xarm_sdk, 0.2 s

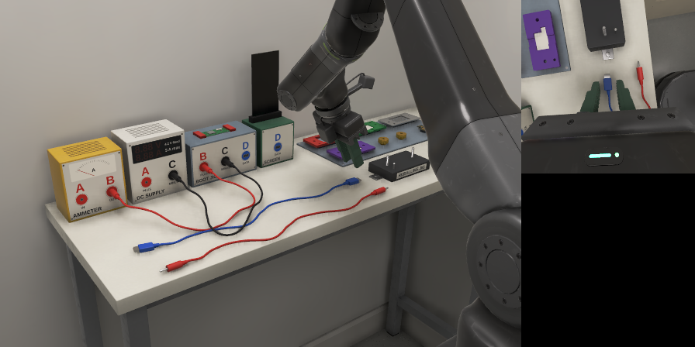R 631 -274 62, -3 -42 -91, -100 7 0, 27. Camera -175 514 535, 75 -51 -42, -57 -82 0
arm.set_servo_cartesian([630.6, -273.6, 62.0, 179.7, -24.9, -93.8])
arm.set_gripper_position(205)

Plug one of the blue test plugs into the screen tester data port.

arm.set_servo_cartesian([632.1, -273.4, 46.0, 180.1, -25.2, -93.4])
